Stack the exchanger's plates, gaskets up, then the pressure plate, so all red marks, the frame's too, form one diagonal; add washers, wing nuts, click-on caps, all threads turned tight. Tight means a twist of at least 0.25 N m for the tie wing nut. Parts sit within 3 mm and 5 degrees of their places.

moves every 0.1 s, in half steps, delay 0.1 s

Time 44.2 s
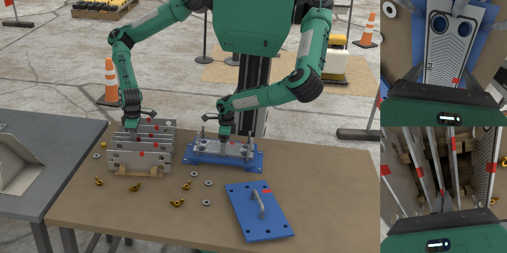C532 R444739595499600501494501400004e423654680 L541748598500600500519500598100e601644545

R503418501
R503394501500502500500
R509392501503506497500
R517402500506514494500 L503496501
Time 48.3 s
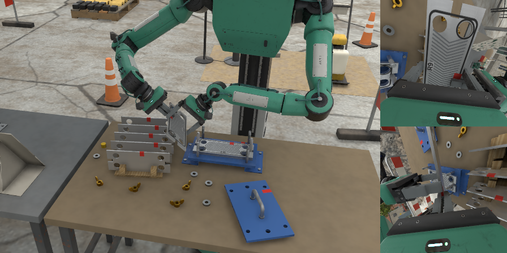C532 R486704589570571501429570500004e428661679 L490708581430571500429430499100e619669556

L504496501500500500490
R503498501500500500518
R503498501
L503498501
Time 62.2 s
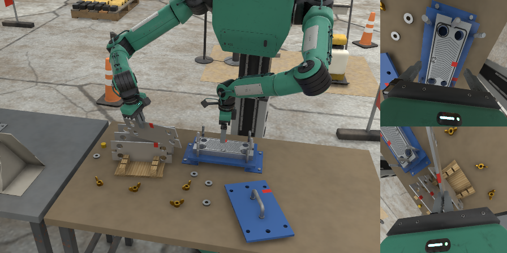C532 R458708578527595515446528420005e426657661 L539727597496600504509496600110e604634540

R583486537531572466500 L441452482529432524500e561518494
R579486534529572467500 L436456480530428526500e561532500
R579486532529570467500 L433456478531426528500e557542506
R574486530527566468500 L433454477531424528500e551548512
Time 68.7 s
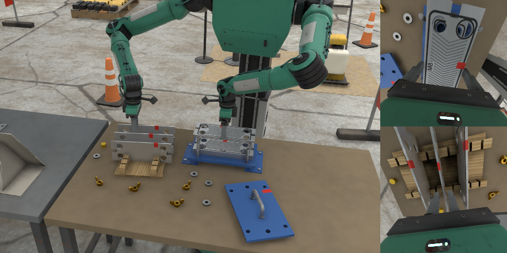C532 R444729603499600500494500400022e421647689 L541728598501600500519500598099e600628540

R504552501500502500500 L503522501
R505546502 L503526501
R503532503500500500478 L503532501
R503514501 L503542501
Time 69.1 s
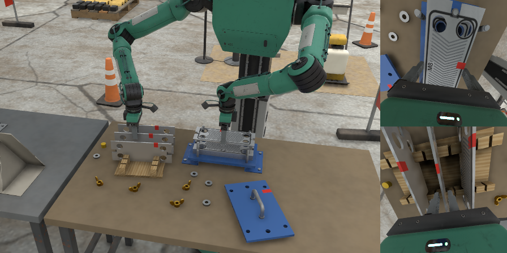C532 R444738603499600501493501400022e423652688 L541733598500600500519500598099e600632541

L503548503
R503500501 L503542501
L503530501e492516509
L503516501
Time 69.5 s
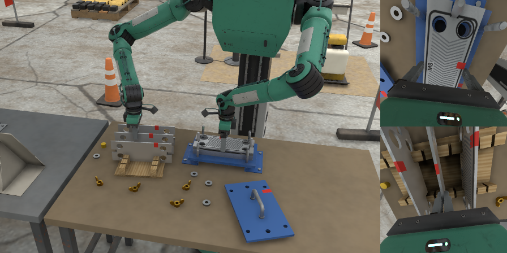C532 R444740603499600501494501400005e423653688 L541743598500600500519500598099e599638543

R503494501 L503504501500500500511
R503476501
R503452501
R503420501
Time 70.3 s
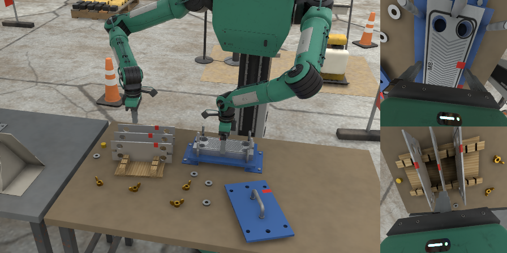C532 R445717603500600501491501400000e419643690 L541743598500600500519500598110e599639544

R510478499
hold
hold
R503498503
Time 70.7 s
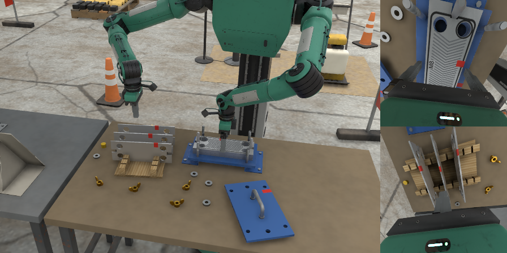C532 R446712603503600503486503401000e418641689 L541742598501600500519500598110e599638543

R503498501500500500522 L503494501
R503506501 L503478501
R500516500499498503500 L503458501
R497532503497494503500 L503436501
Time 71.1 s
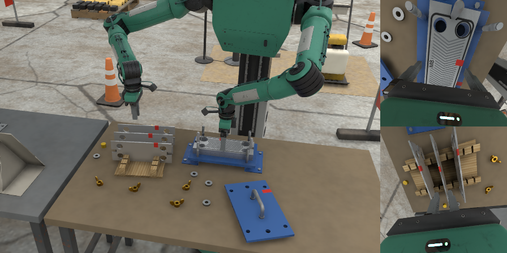C532 R446713603503600503486503401022e418641689 L541739598500600500519500598110e599637543

R495544504497492503500 L503430501
R495548504497494503500 L503450501
R494546502497494503500 L503478501
R496536501499494503500
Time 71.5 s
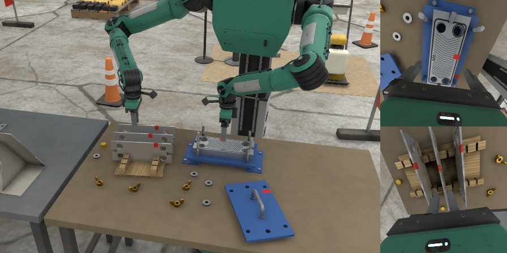C532 R444724603500600501492501400022e420645689 L541727598500600500519500598110e600629540

R498522501499496503500
hold
R503500501
hold
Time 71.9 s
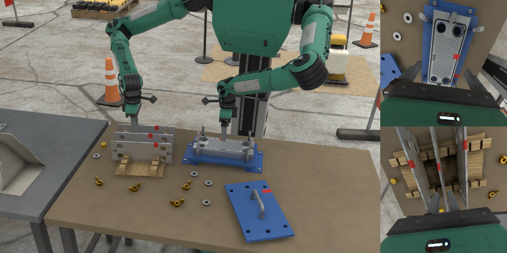C532 R444727603499600501494501400022e420646689 L541727598501600500519500598110e600629540

hold
R503508501
R503522501 L503498501
R503540501
R501552502
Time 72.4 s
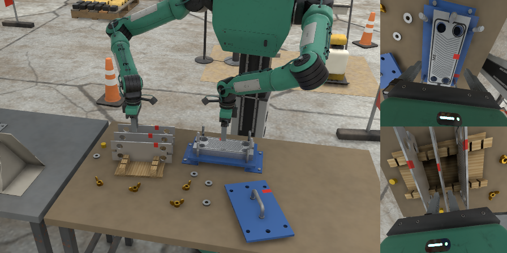C532 R444729603499600500494500400022e421647689 L541727598501600500519500598110e600629540

R503548501
R503532501498500501478
R503514501
hold
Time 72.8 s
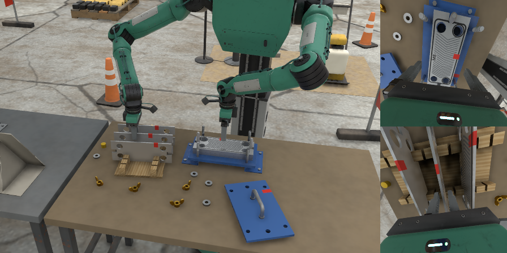C532 R444739603499600500494500400018e423652688 L541727598501600500519500598110e600629540

hold
hold
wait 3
R502494499
R502476499
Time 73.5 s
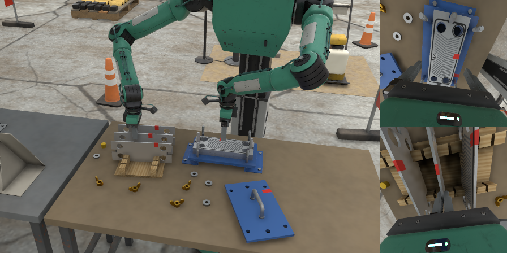C532 R444740603499600500494500400005e423652688 L541727598501600500519500598110e600629540

R503452501
R503420501500500500500
R504398501
R509392501501504497500
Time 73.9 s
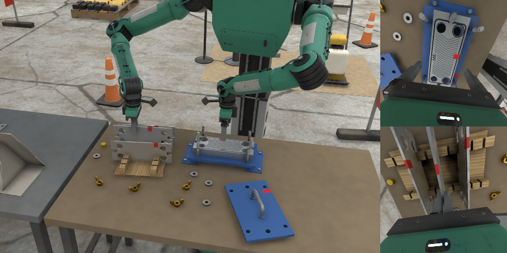C532 R443728603499600500494500400005e421648689 L541727598501600500519500598110e600629540

R515400499506512494500
R532428495514530485500
R550454487520548478500
R568476483524562473500 L500498500501496502500e499494498
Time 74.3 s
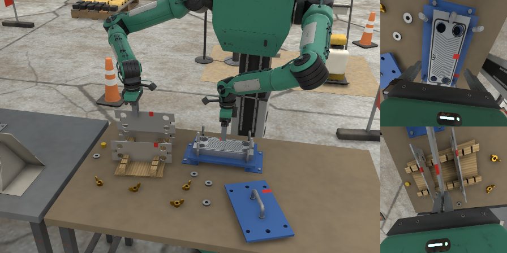C532 R448710602507600506479507403005e418642688 L541727598501600500519500598110e600629540

R576484480528568469500 L493494498504490505500
R580488479531572466500 L477482495512472511500
R579486477531572466500 L461470490520452516500
R583486476531572466500 L446460485527436523500
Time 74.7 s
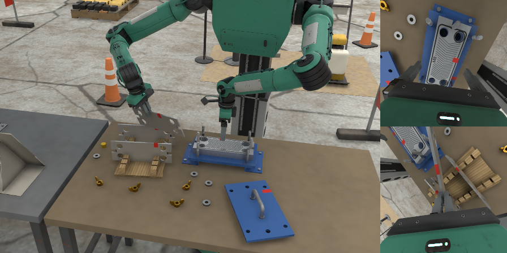C532 R463707598534593516440534428005e422652680 L538725597495600505505495600110e603629539

R580486475529572467500 L438458481530428526500e564528495
R578486473529572467500 L434456480531424528500
R569484474528568469500 L433454478531424528500
R556486479521554476500 L435454478531426528500
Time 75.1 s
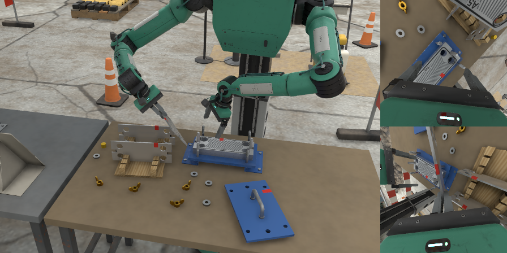C532 R479705592561579510425561475005e427660678 L524716593471594518458471586110e616635538

R539490484515538482500 L434452474531426528500e542554517
R523494492508520491500 L436454473531426528500e531558523
L435454471531426528500
L438454473530428526500
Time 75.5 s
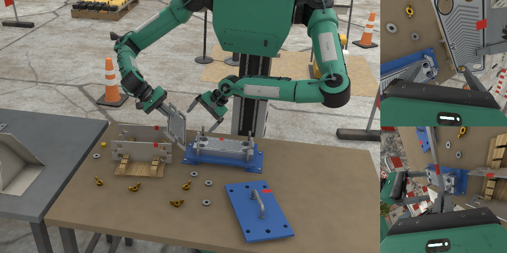C532 R486704589570571501429570500005e430664680 L510707587445582515429445544110e625646542

L444456473527432524500
L460468482519450519500
L478480491512470511500e495536523
R503498503499500498500 L490490497504486507500e494514508
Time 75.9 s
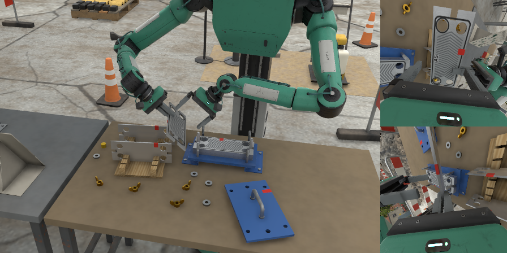C532 R486704589570572501428570499005e430664680 L499699582431572502428431503110e627661550

Le499504503
L503498501
L503498501500500500500
hold
L497504503
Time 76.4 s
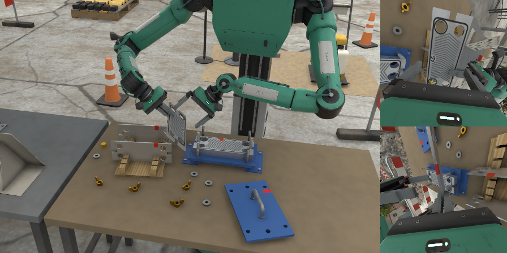C532 R486704589570571501429570499005e430664680 L498699581429571500429429499110e626663551

L488512502
L477524501
L469532502
L471532502499502498500
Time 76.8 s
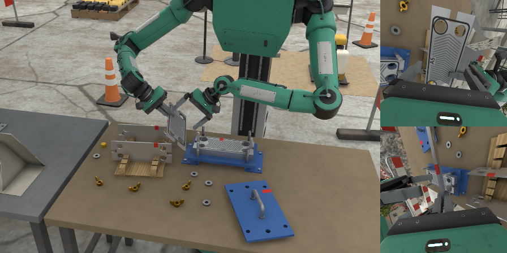C532 R486704589570571501429570499005e430664680 L495702581429571500429429499110e623665553

L475526502
L487514500
R504496501 L496504501498500501460
L503498501498500501460
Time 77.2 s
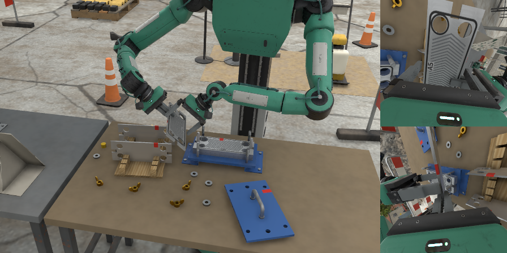C532 R486704589570571501429570499005e430664680 L490707581430571501429430500110e618667555

L504498501500500500460
L503498501500500500490
L503498501500500500490
L503498501500500500490
R503498501500500500517
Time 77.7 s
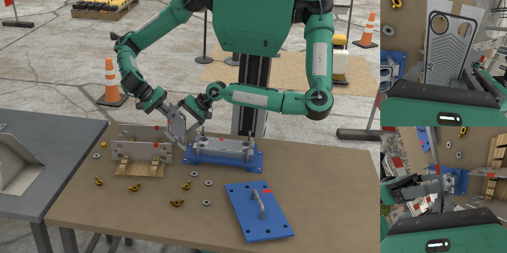C532 R486704589570571501429570500005e430664680 L490707581430571500429430500099e618667555

hold
hold
hold
R501496502
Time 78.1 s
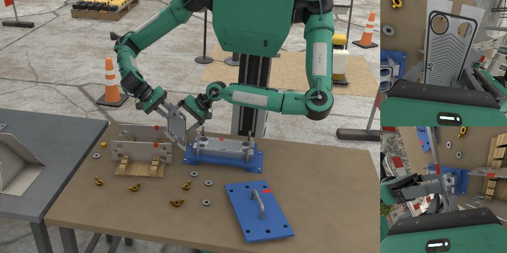C532 R486704589571571501429571500022e430664680 L490708581430571500429430500099e618667555

R490486501
R475472502499498503500 L503498503
R457468510496490506500 L508500506497506499500
R444474521491478510500 L518502509494514496500e502476482
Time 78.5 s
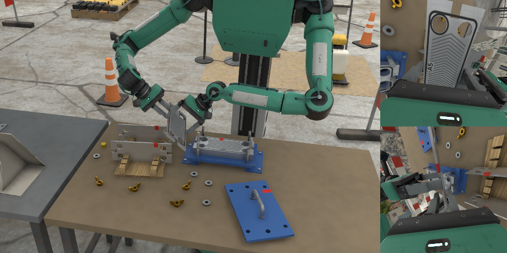C532 R482700589570572502428570498022e428662680 L490708581430571501428430500099e618667555

R441502537483458518500 L537510515486532490500e507450464
R445534550476442527500 L557518525480552484500e505430452
R448554558473432532500 L572524530473566477500e500416449
R447558561471428533500 L581526532470572474500e488410453
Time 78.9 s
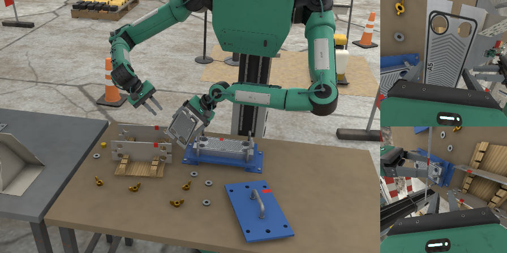C532 R469703597556582512425556465022e425656682 L498711585438578510427438529099e619658549

R445558561469426534500 L583526533470574474500e480412460
R443560562468424536500 L585528532469576472500
R444558557468424536500 L584526530469576472500
R445556555469426534500 L586526530469576472500
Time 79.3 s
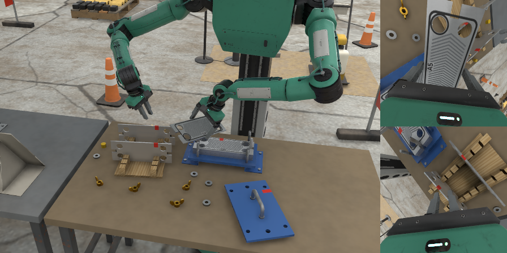C532 R457716610527595515448527419022e422648690 L515717591462591518446462575099e616641540

R449550549472432531500 L588526527469576472500e452442491
R457540540476440527500 L585526526470574474500e446450497
R472526529483458518500 L579524521470572474500e442458503
R488514515491478510500 L572520520473564477500e445466506
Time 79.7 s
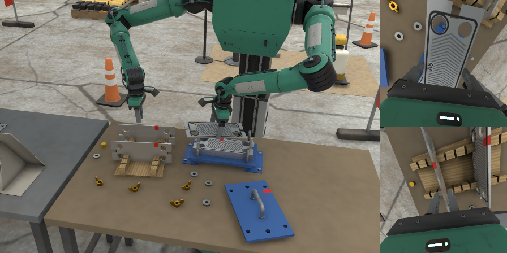C532 R446726619502600503488503401022e419637699 L532723596488599511490488599099e607630538

R498504505 L553514513482546483500
R501500502499498503500 L532508508490526491500
L514502504496510495500
hold
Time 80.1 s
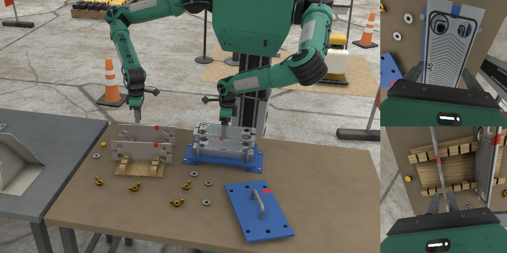C532 R445728620499600500494500400022e419635701 L541726598500600501518499598099e599625540

hold
hold
hold
R503508501 L503508501498502501500
R503522501 L503518501
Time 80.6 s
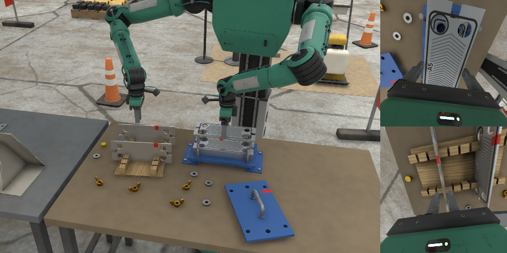C532 R445728620499600500494500400022e419635701 L541726598501600501519499598099e598625540

R503540501 L503524501
R503550501500502500500 L503524501
R503546501 L503526501
R504532501500500500478 L502530499
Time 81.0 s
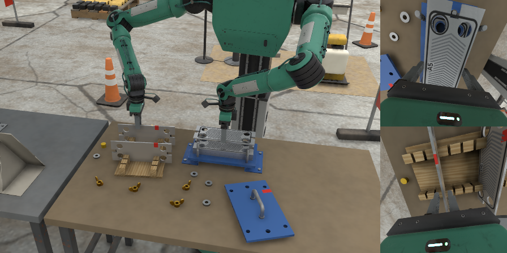C532 R445737620499600500493500400022e420640700 L541732598501600500519500598100e597628541

R503516501 L504540501
L505546502
L503538501
L501524502e506526506
